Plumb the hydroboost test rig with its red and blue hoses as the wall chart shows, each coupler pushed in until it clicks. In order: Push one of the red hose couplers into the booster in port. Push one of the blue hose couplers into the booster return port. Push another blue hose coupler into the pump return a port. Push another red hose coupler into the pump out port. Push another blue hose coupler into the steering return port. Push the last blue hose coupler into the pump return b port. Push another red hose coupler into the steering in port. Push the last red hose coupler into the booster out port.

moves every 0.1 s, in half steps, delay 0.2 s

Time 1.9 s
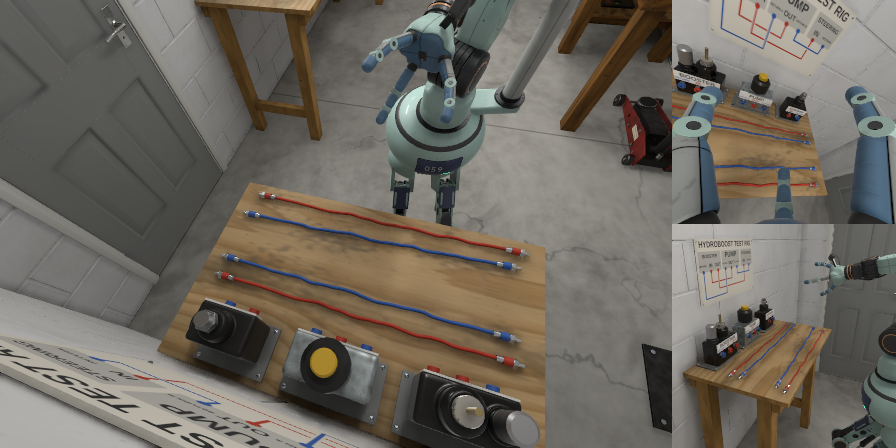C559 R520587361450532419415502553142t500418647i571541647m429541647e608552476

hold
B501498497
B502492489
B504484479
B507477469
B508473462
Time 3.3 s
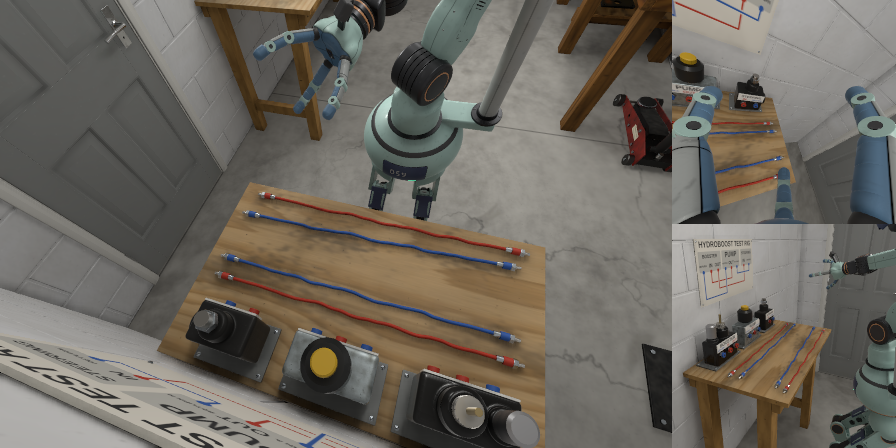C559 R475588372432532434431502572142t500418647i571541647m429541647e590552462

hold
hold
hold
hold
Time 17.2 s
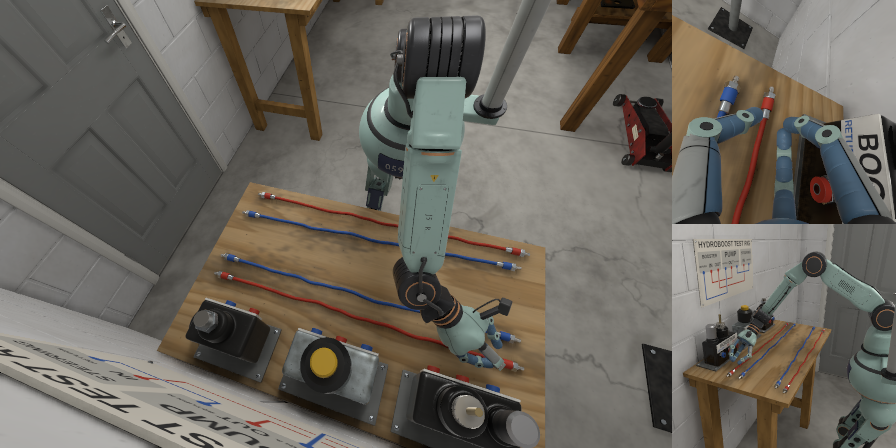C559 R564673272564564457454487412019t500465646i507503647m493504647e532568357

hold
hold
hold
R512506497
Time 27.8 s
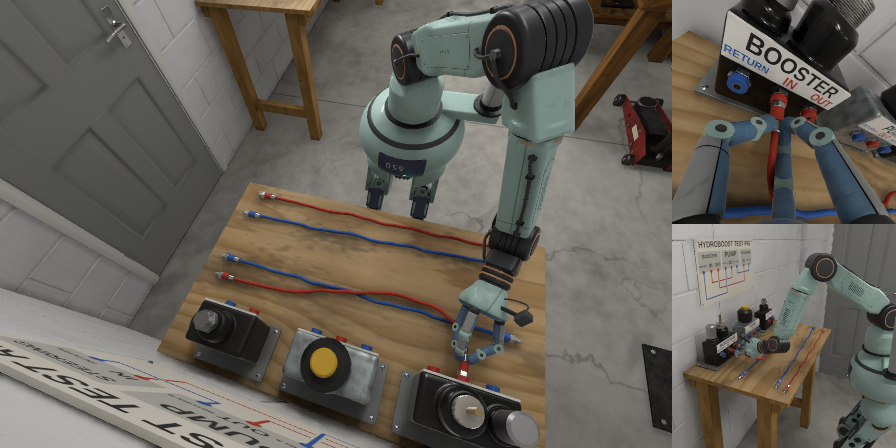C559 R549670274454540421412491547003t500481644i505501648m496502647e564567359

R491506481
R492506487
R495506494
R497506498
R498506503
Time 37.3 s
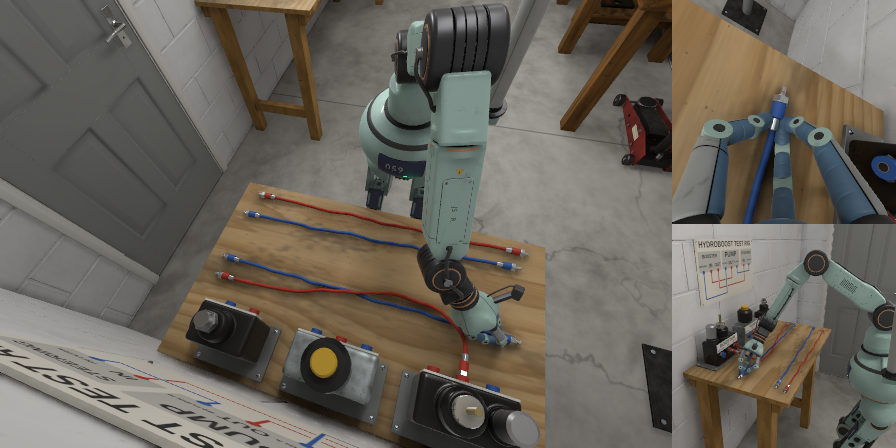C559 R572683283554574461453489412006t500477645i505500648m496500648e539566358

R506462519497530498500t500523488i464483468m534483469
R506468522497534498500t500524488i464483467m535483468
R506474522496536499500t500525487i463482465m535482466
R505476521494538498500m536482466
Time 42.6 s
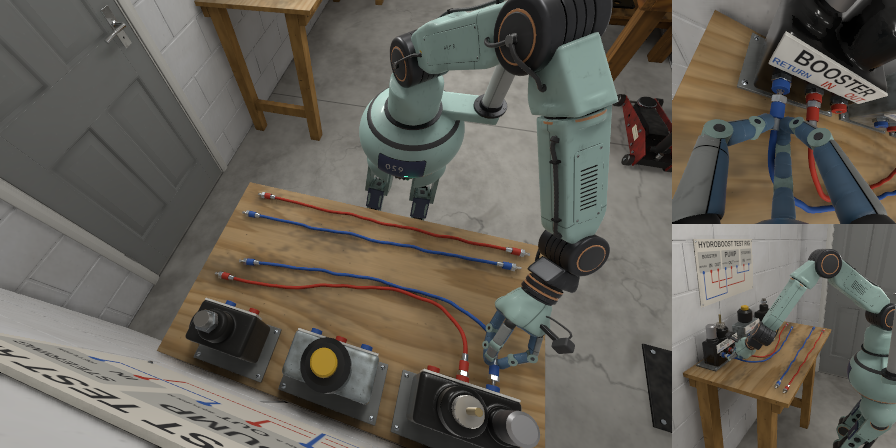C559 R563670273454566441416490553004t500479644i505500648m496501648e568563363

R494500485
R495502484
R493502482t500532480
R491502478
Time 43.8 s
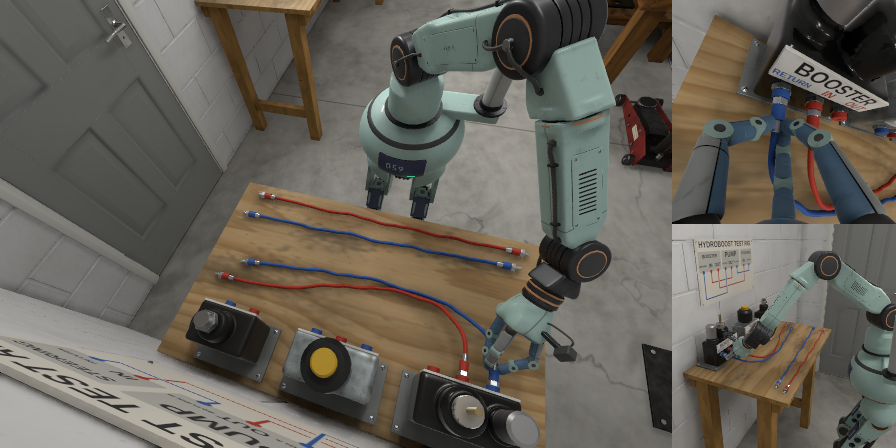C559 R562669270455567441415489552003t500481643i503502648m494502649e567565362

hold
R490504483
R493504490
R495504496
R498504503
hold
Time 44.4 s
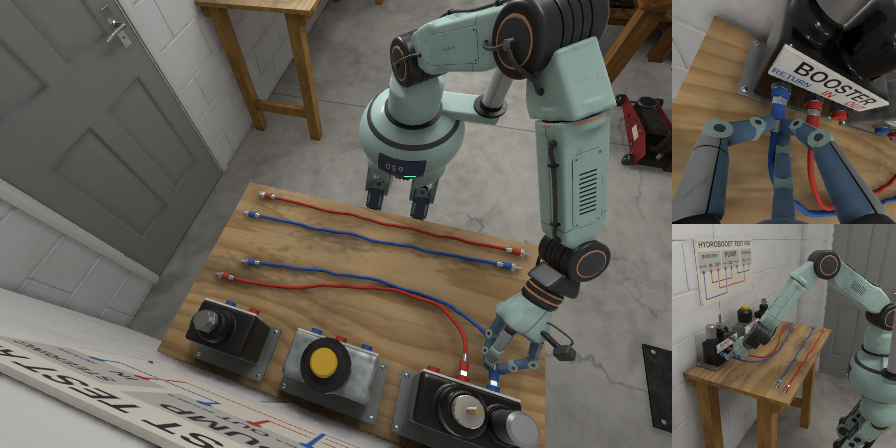C559 R562669270455566440416490553003t500480643i503501648m495502649e567564362

hold
R497502500
hold
Rt500515492i467482467m534482467
Rt500482500i499501497m501500497
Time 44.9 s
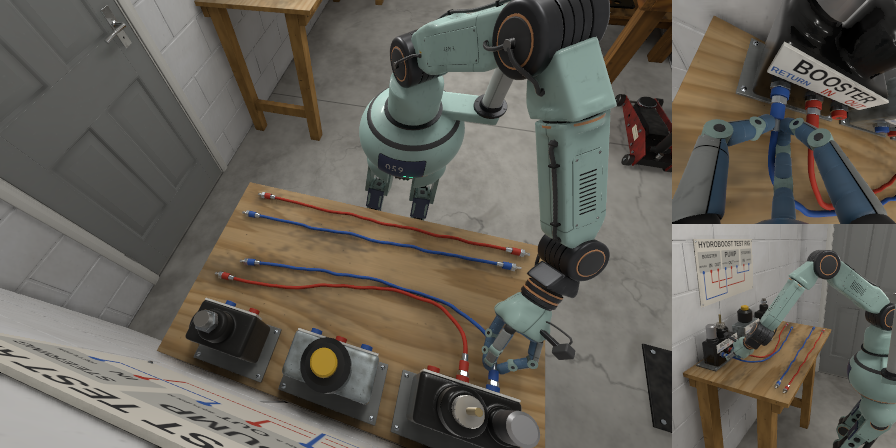C559 R562669271454566440416490553003t500480644i504501648m495502649e567564362

Rt500481499i503503499m498503498
Rt500481498
Rt500491500
Rt500502503m500501500
Rt500506504
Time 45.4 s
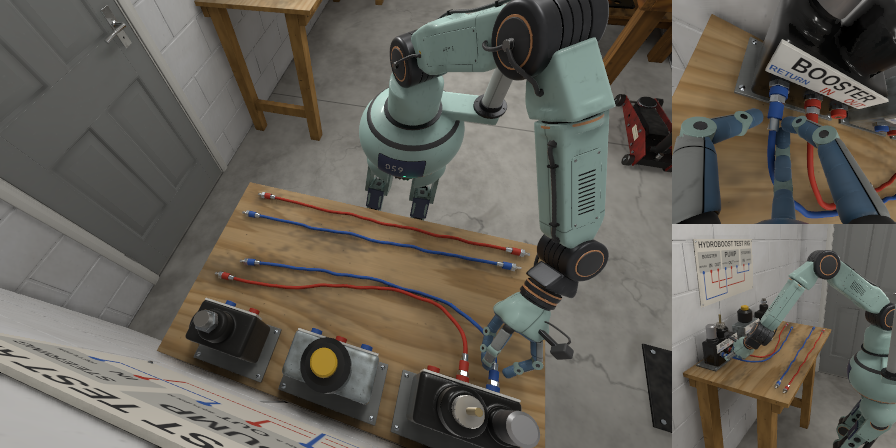C559 R561670271454566440416490554019t500463643i507502647m493503647e567564362

hold
hold
hold
hold
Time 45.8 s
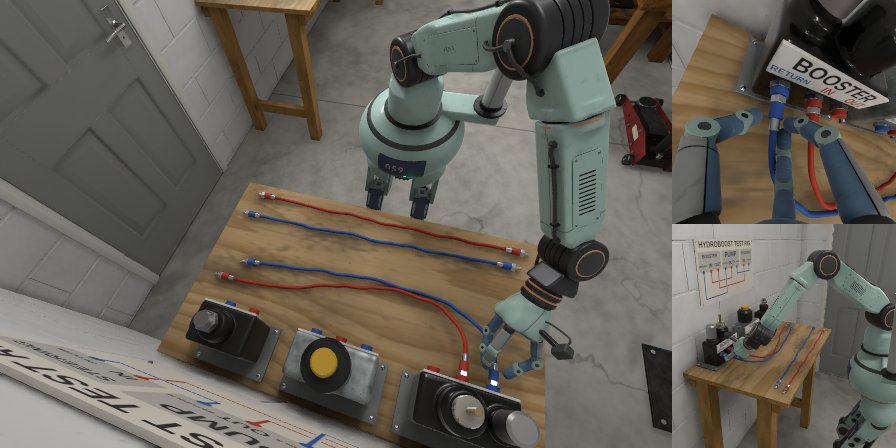C559 R562670271454566441416490554019t500465646i507504647m492504647e568564362

R495484514
R489466532
R477458548500504500500
R465460561502510501500
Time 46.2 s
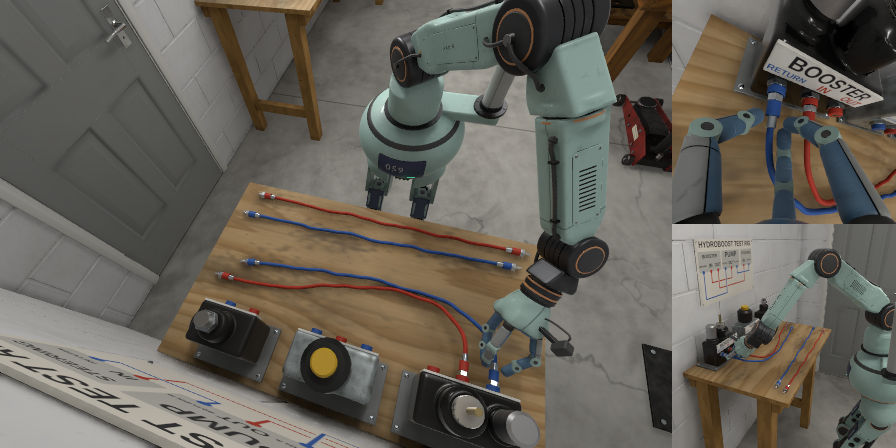C559 R561667273454566440416490554018t500466646i507504647m492504647e567563363

R450464570502518501500
R442466574502524501500
R437470575502528501500
R431474576502530501500
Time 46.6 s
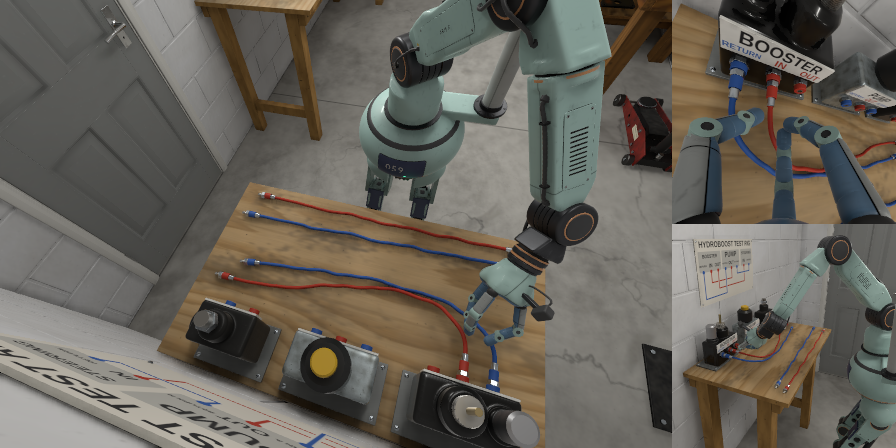C559 R552659287449566445421490561018t500466646i507504647m492504647e563552372

R428480574502532501500
R425482571502532501500
R423486567502532501500
R420488565502530501500
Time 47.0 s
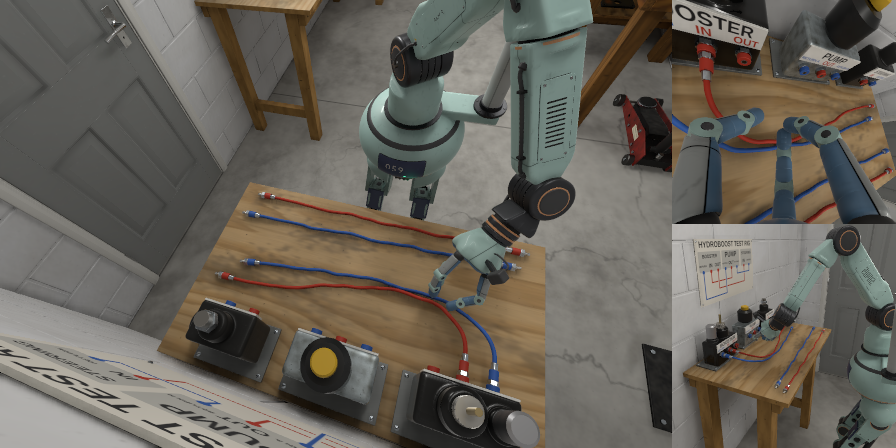C559 R537654303438566458436489576018t500466646i507504647m492504647e558544379

R416490563502530501500
R413492560502532501500
R412498555500530503500
R409500552500530503500
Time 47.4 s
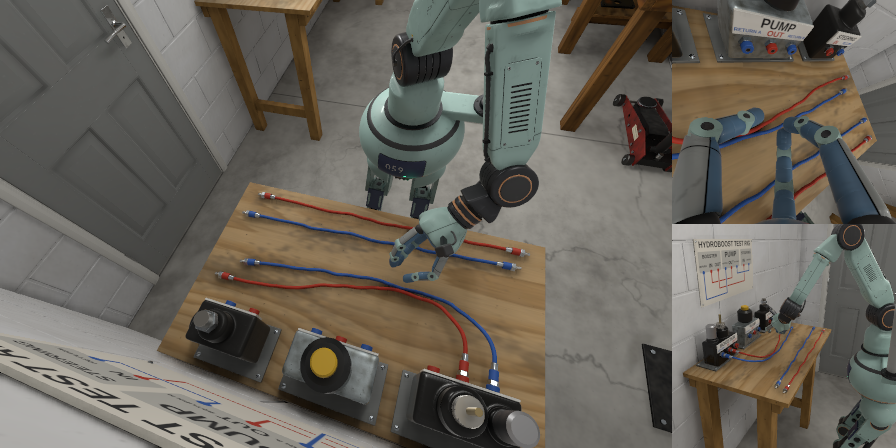C559 R519651318430566473455489588018t500466646i507504647m492504647e551539384

R407502548502530501500
R407506545502530501500
R405512541502530501500
R404516536502528501500
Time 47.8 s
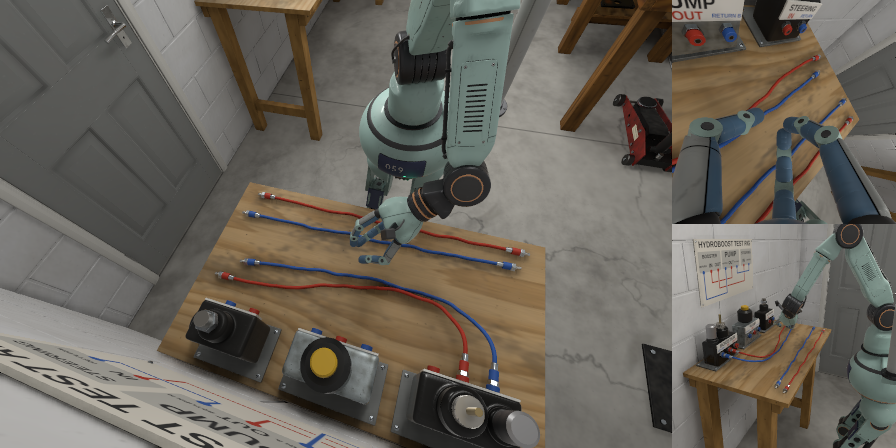C559 R498651329425566489476488596018t500466646i507504647m492504647e544538385

R402520532502528501500
R402524525500528503500
R401530516500530503500
R404536509502528501500
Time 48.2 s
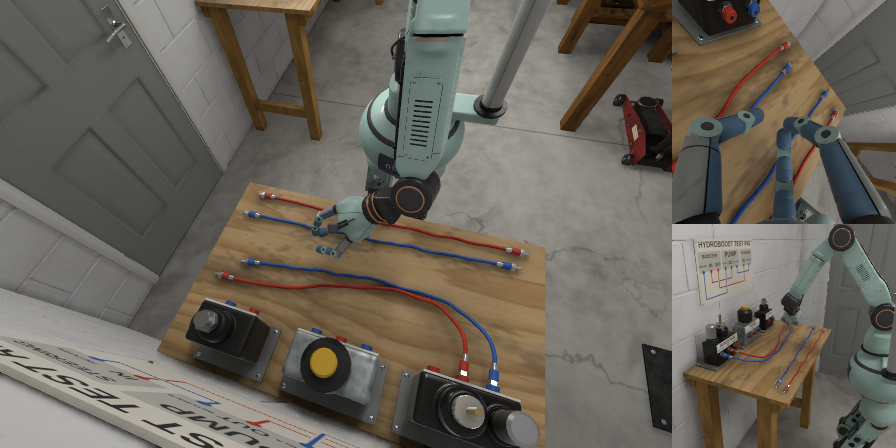C559 R477655338425565507498487599018t500466646i507504647m492504647e534541382

R404544501502526501500
R409548495500524503500
R422548487499516502500
R436546482499508502500
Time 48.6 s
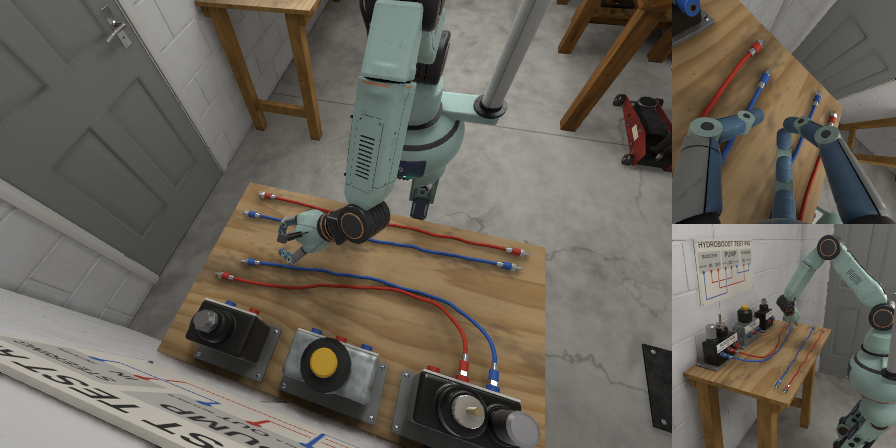C559 R455664340427565524519486597018t500466646i507504647m492504647e521551374

R451538482499504502500
R465528484
R482514491
hold
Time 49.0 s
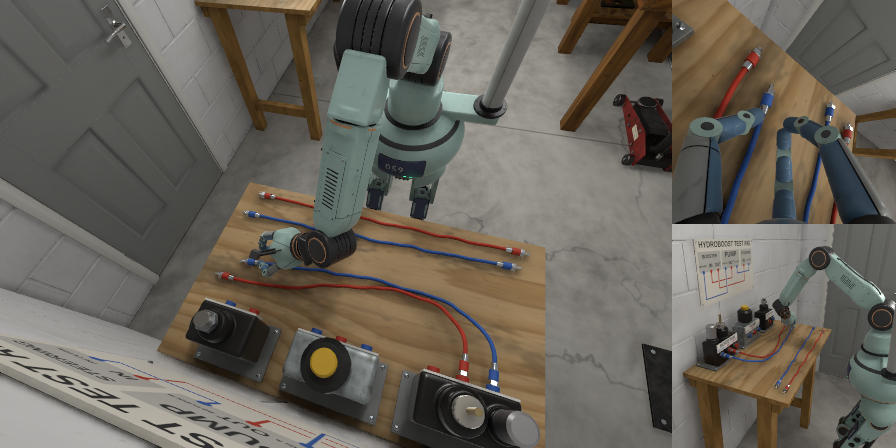C559 R442673336429564529526486596018t500466646i507504647m492504647e512563367

hold
hold
hold
R490508503
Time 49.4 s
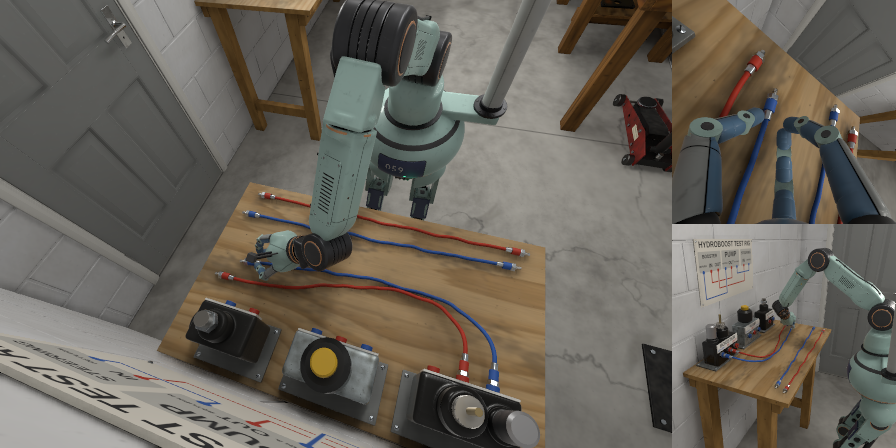C559 R441674336429564528526487596018t500466646i507504647m492504647e510565366

R481516506500498500500
R478524506
R482528507
R489528504
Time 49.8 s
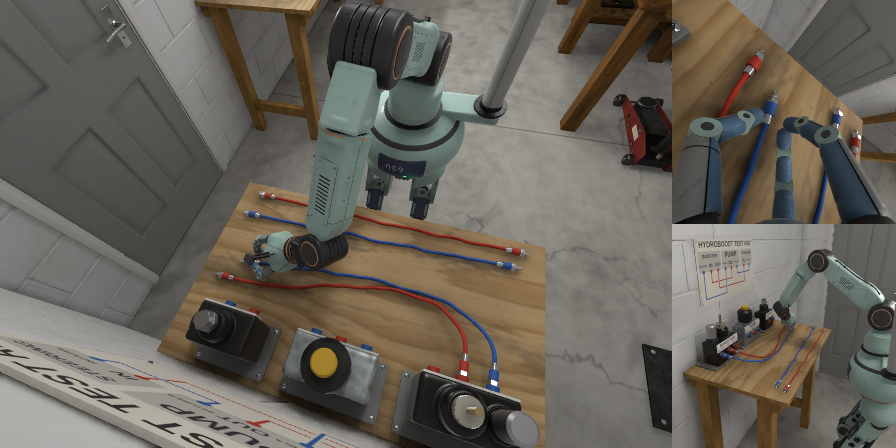C559 R438676337428564528525487596018t500466646i507504647m492504647e509566366

R494526501500498500500
R498520499
R500516500
R500508500
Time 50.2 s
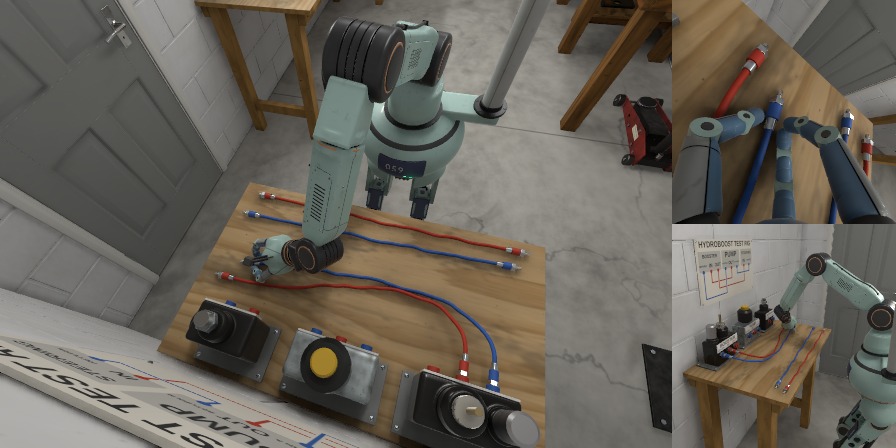C559 R436682337428564527524486596018t500466646i507504647m492504647e506571364

Rt500500501m499499499
Rt500501501m499498499
Rm498497499
Rt500504500i496498499m503497500
Rt500505500m502498501
Rm503498501
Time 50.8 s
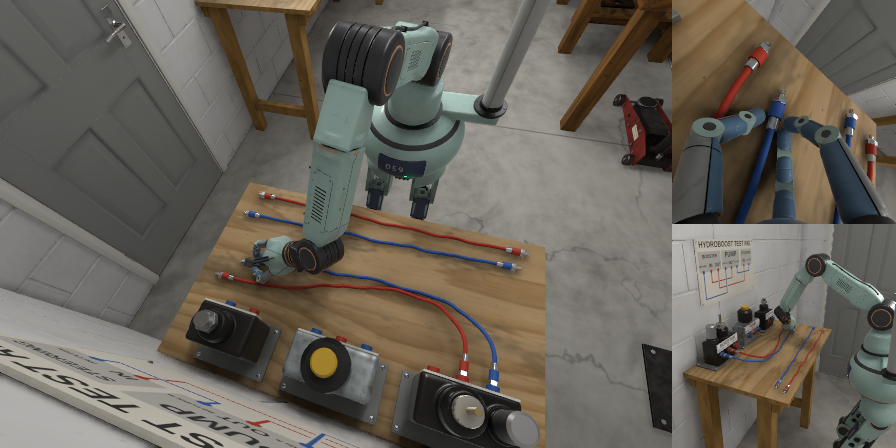C559 R436683337428564526524487596017t500467647i508504647m494504646e506572364

Rt500505500
Rt500505500
Rt500505500
Rt500505500
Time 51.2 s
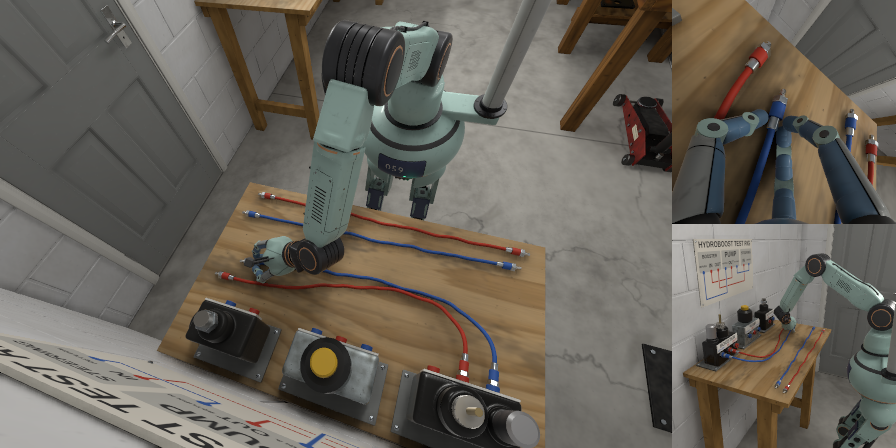C559 R436683337428564526524487596013t500471647i508502648m495503647e506572364

Rt500505500
Rt500506500
Rt500507498i488495494m509495495
Rt500520490i471486478m526485479
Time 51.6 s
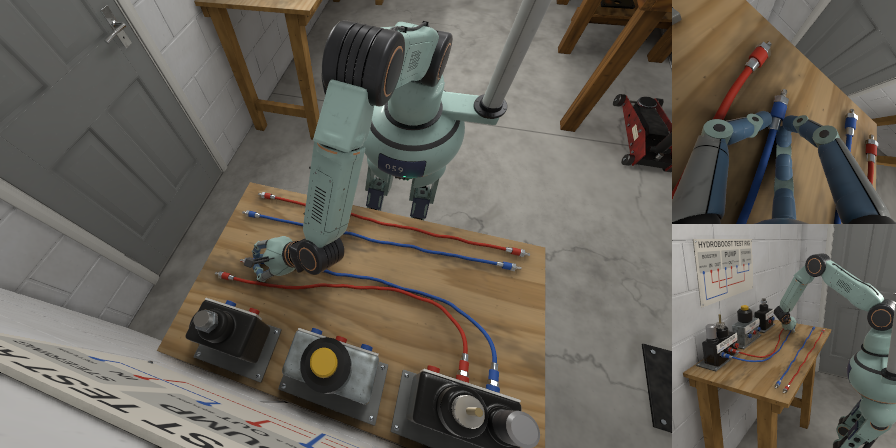C559 R436683337428564526524487596009t500476647i508502648m495503647e506572363

Rt500532480i460479458m538478459
Rt500536475i456477449m541476450
Rt500534477i457477450
Rm540476451
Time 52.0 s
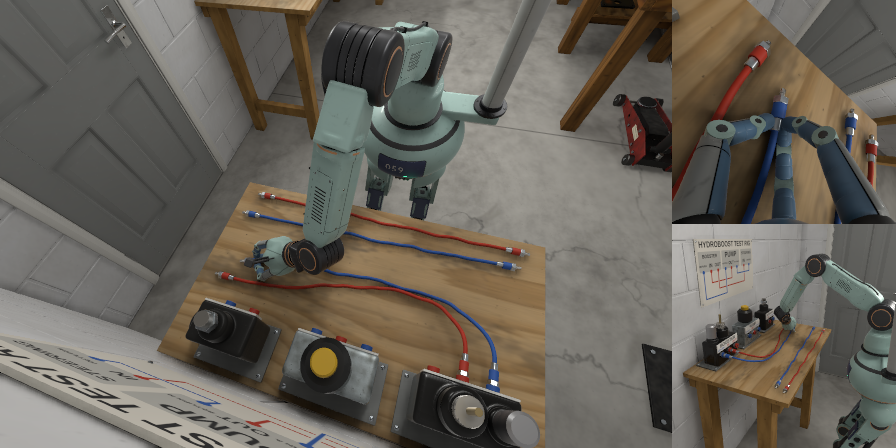C559 R436683337428564527524487596004t500480645i506502647m497502647e506572363

hold
hold
R504484505
R510466510
R523454517500490500500t500529483i461479459m537478460
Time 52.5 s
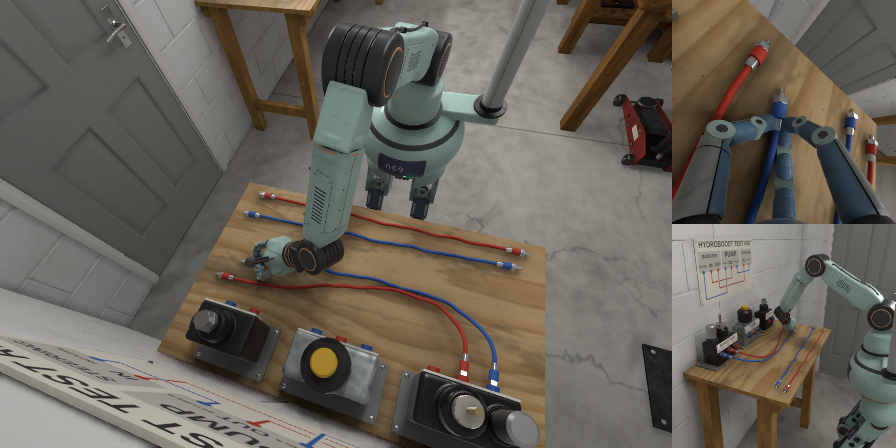C559 R436683337428564527524487596004t500480645i506502647m497502647e506572363

R537452525499480502500t500524487i465481468m532481469
R548458526498472503500
R556470522498468503500
R562478514498464503500
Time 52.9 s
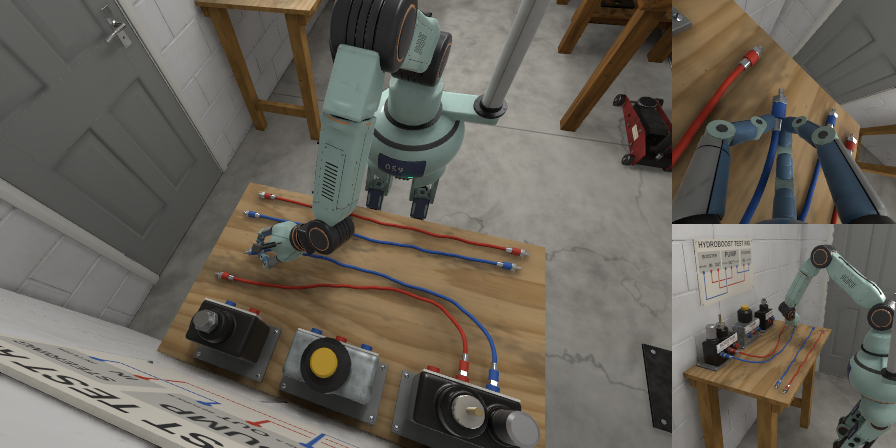C559 R442673341425564519514488598004t500480645i506502648m497503647e510561369

R564486508498464503500
R566490502498464503500
R565492496498464503500
R564494490498464503500
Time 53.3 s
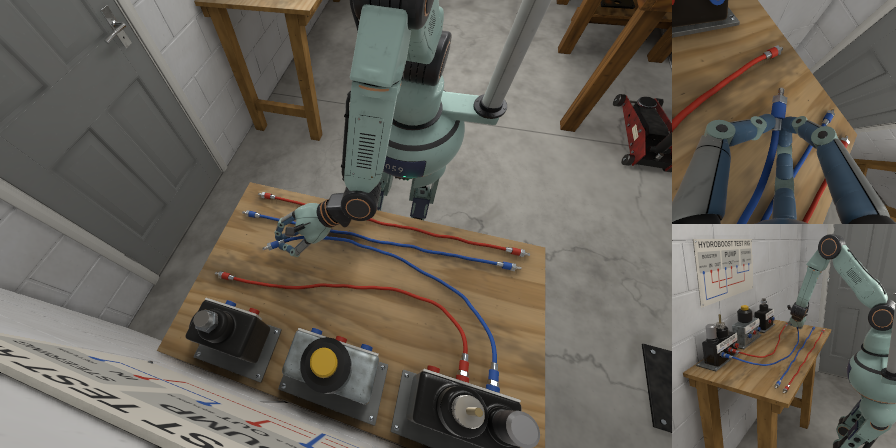C559 R456669343421562496487490599004t500480645i506502648m497503647e518551375

R565496486498464503500
R562498484499464504500t500526486i463481465m534479466
R563500479498464503500t500524487i465482467m532480468
R559500477498464503500
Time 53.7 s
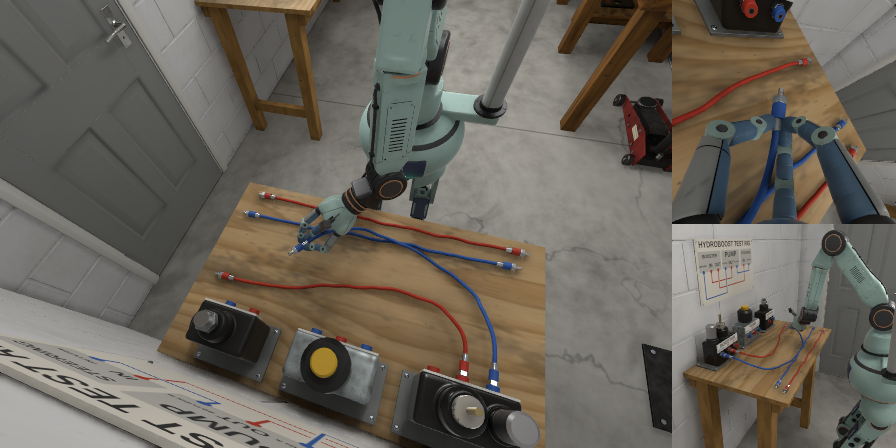C559 R470668340424559473460491591004t500480645i506502648m497503647e524547378

R557500473498462503500
R555500469498462503500
R555500466498464503500t500527484i462480462m536479463
R554500460498464503500t500530481i459478456m538477457
